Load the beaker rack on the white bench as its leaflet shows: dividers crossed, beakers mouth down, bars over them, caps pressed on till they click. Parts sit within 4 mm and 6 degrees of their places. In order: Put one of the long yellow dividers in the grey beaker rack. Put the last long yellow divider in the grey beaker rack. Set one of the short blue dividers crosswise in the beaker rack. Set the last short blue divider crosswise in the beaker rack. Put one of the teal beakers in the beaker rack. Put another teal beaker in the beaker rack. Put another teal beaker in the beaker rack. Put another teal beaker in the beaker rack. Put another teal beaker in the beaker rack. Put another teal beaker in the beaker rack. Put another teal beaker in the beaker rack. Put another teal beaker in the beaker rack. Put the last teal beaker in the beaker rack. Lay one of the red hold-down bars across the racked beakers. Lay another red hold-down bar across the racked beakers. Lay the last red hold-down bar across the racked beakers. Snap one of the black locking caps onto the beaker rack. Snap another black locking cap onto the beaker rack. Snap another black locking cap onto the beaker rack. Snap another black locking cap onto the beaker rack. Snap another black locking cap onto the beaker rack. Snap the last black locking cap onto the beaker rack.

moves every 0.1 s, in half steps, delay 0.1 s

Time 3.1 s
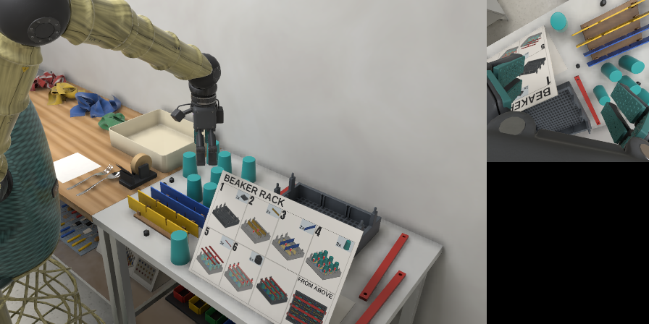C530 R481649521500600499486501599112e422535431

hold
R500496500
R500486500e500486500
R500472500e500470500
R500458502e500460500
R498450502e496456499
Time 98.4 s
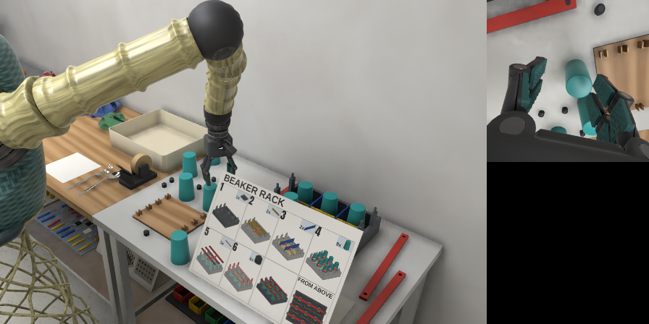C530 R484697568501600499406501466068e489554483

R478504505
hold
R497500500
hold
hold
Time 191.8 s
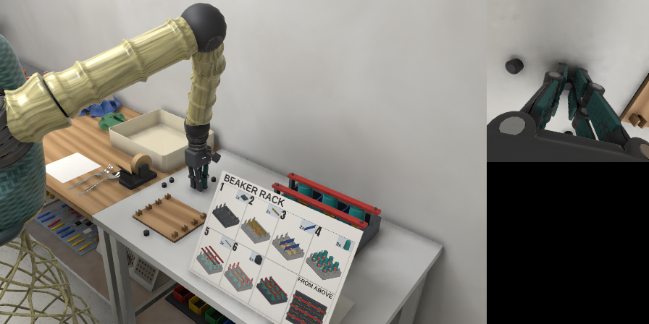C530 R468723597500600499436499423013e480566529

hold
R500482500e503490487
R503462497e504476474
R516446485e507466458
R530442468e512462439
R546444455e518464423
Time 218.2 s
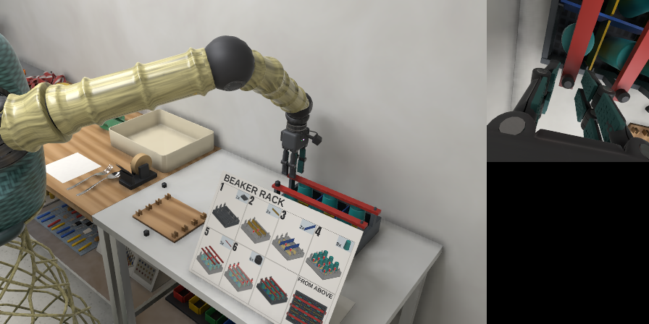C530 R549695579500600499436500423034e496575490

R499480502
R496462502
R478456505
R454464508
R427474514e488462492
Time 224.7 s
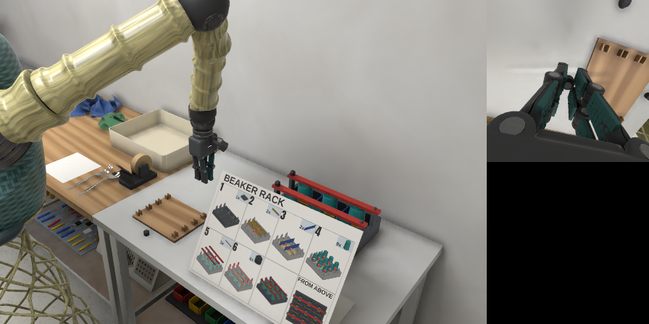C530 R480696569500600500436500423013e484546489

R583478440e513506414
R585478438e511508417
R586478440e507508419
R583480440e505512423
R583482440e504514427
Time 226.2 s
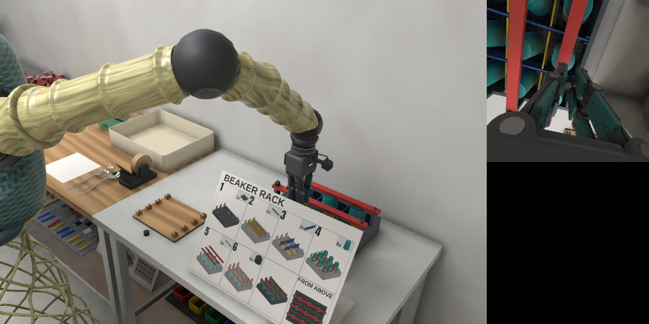C530 R551683517499600499436499423013e489561437

R585498441e507530485
R583506440e511534491
R581510443e511534496
R563518454
R546524468
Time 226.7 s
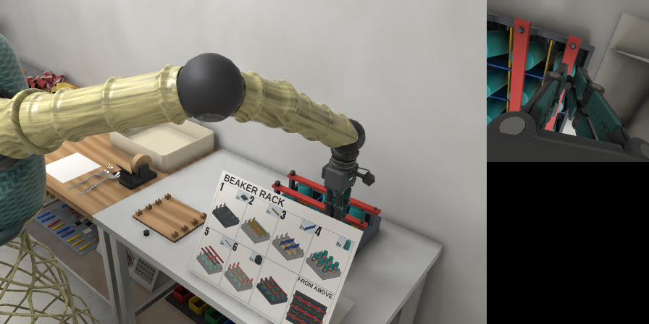C530 R574684501499600499436499423013e491571435

R526522482
R509516492
R501508498
hold
hold
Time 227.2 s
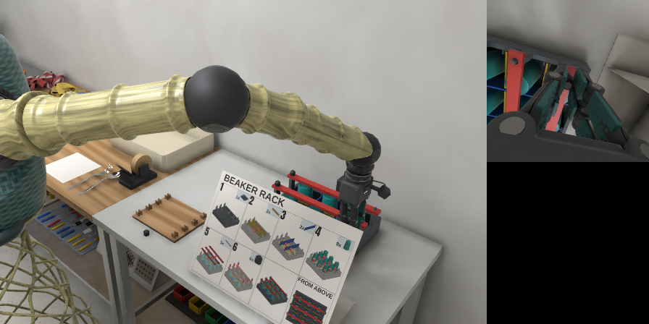C530 R579689497500600499436499423013e493574436

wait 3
R497496503
hold
R497498503
hold
hold
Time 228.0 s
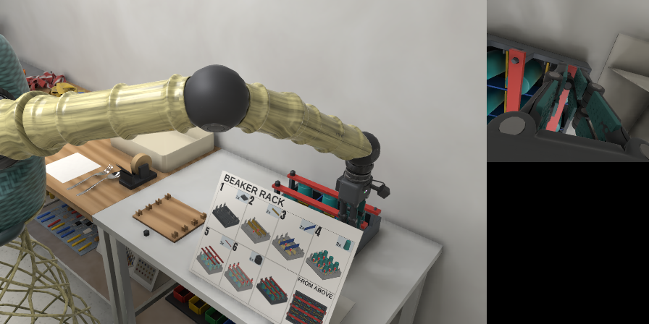C530 R579689498500600499436499423013e493573436

R499508502
R499516502
R499518502
R499516502
R497516500
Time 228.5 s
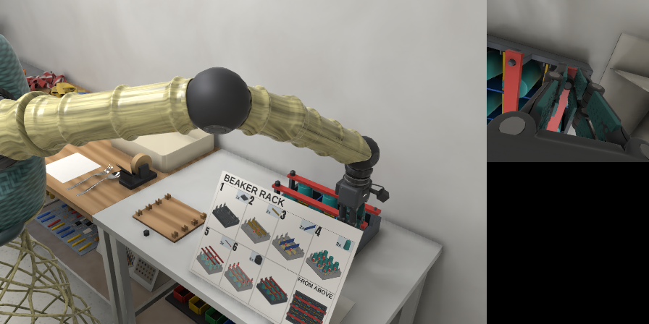C530 R579693498500600499436499423013e494575438

R497516500
R499516502
R499514502
R499514502
hold
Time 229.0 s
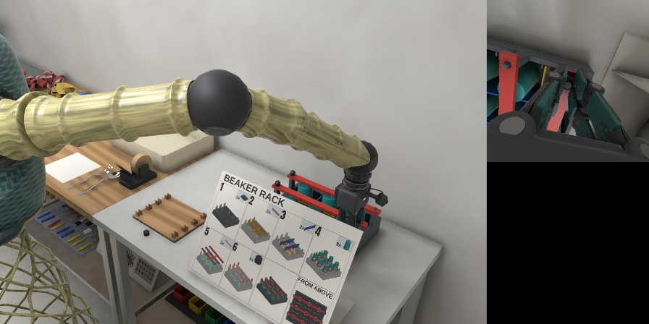C530 R579695498501600499436500423013e494576438

hold
R499504502
R499494502
hold
hold
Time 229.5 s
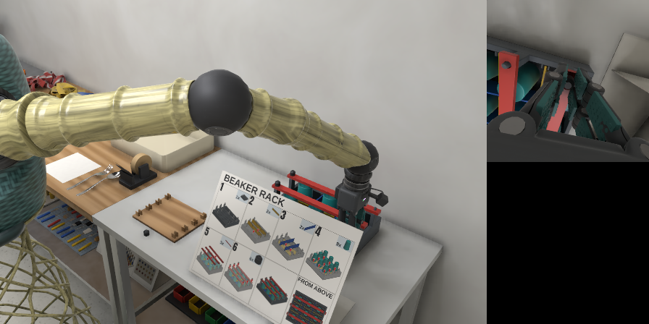C530 R579695498500600499436499423013e494576438

R499492502500500500521
hold
hold
hold
hold
hold
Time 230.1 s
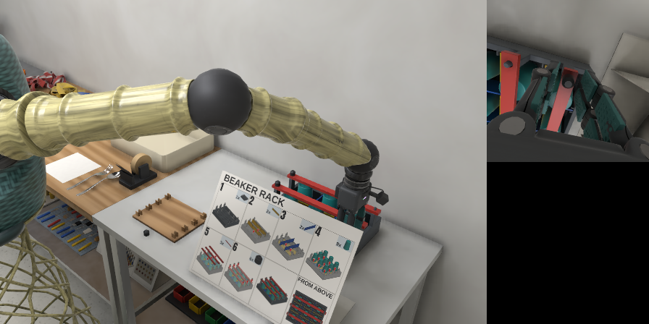C530 R579694498500600499436499423034e494576438

hold
R497480503
R495462506500500500492e492486488
R485458521
R469464539
R452472562
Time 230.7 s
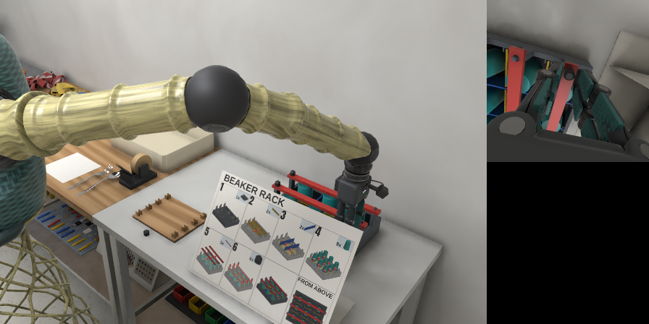C530 R577687501500600499436499423026e492571437

R436480577
R425488581e495468525
R421492577e495472522
R418498572500500500500e495472525
R413502568
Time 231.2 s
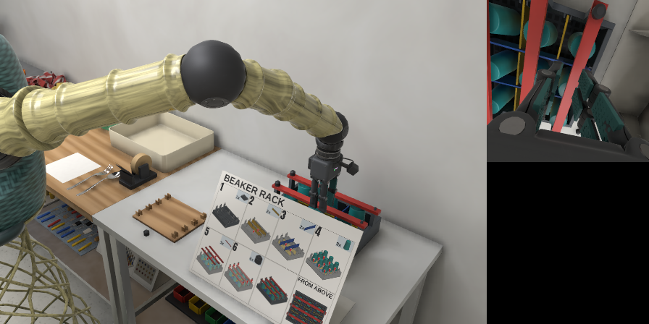C530 R558684521500600499436499423026e491562444

R408502564
R405504558
R405506553e493474526
R401510547e493478526
R400512540e492476528
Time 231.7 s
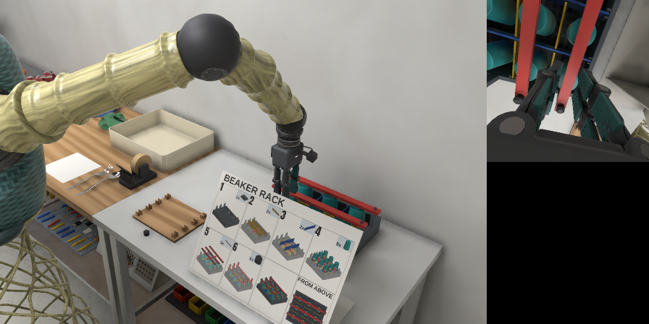C530 R533685537501600499436499423026e488553453

R398514536
R395514531
R393514527
R394516519e490476536
R393518511e490478533
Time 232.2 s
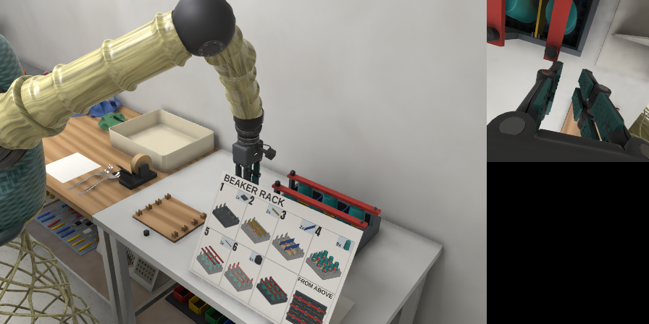C530 R504690545501600499436500423026e485545464

R394520504e487476539
R392522500e485474548
R393522495e486476554
R393524490e485478558
R395526484e483482562
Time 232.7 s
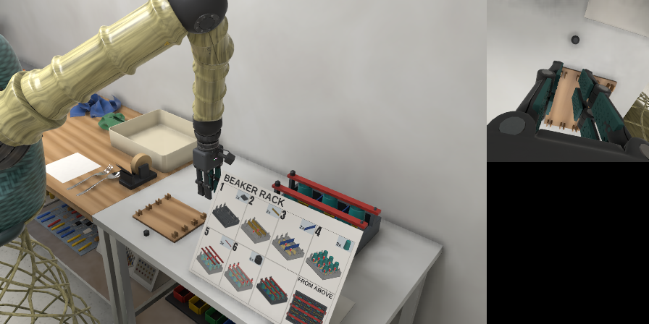C530 R475695545501600499436500423026e481538479

R396528477e484488565
R399530474e489498562
R401532468e503518545
R405536463e524542521
R413540463e540564505
